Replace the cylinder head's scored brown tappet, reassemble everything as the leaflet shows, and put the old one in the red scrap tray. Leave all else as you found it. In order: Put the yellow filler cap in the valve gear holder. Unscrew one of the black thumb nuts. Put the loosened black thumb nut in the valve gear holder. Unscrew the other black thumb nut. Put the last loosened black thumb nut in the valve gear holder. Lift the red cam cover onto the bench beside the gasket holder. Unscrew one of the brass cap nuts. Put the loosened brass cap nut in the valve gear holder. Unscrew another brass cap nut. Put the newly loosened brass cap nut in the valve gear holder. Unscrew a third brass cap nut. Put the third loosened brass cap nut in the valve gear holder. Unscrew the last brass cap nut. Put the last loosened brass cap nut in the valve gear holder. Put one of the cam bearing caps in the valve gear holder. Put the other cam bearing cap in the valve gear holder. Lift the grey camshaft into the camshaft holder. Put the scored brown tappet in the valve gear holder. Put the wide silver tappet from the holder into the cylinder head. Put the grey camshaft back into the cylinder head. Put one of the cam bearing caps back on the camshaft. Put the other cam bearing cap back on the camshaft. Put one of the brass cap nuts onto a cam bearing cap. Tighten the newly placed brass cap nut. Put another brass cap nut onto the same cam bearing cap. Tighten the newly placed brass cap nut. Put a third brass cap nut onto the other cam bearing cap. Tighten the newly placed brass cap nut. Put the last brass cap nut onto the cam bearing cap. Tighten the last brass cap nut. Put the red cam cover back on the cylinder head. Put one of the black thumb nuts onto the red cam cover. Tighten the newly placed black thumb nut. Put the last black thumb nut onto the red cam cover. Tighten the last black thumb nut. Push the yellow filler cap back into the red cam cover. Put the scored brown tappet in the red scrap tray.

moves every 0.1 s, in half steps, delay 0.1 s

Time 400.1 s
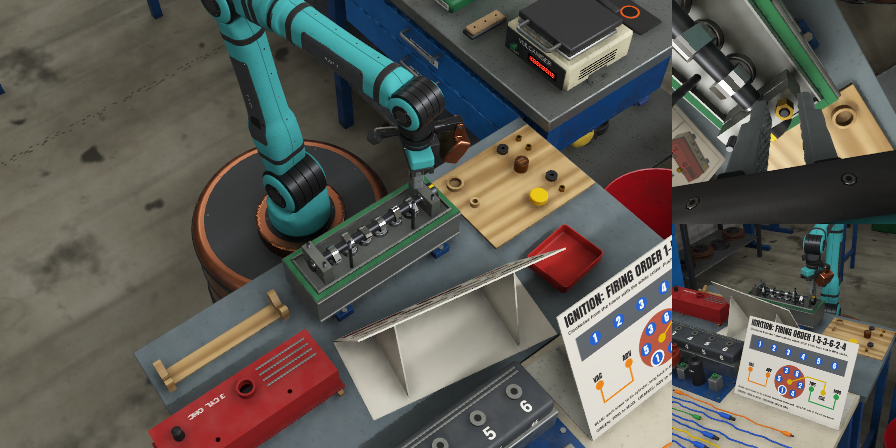C554 R513848523500600500473500596023

R500498500500374500500
R499498502500374500500
R498496501500374500500
R498496501501374502500
R498498501501382502500
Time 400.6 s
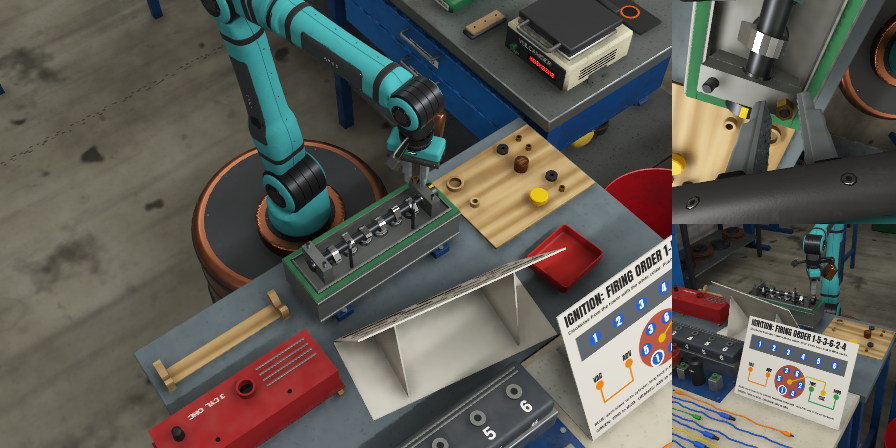C554 R513848523500600499404501529023

R498500502500422500500
R498498502500464500500
hold
R500498500500500500477
R499498502500500500500
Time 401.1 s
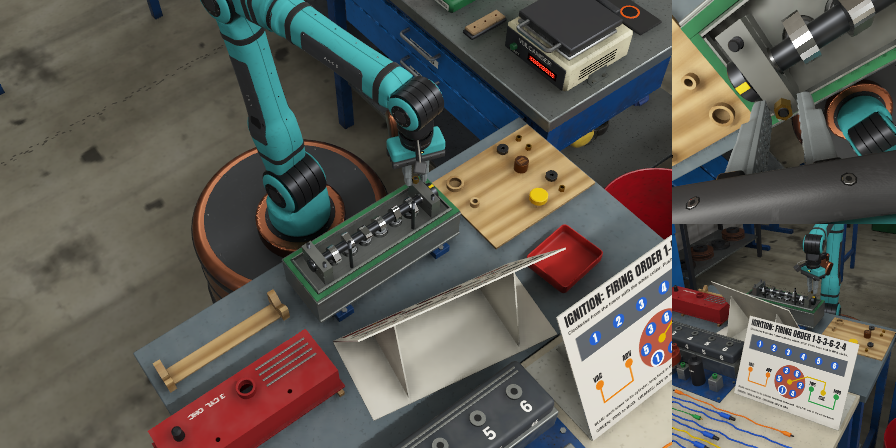C554 R513848523500600500403500475023

hold
hold
R499498502500510500500
R499498502500550500500
R500498502500592500500
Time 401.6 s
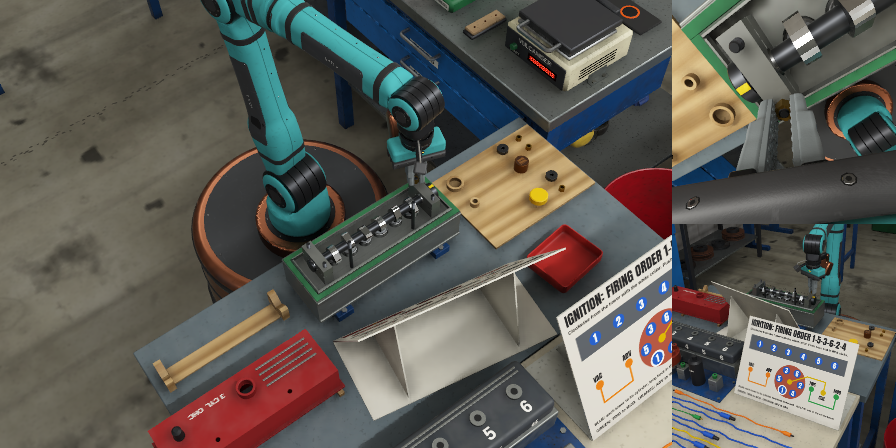C554 R513848523500600500403500476012

R500498502500618500500
R498498502500624500500
R498498502500626500500
R499498503500626500500
R499498503500628500500
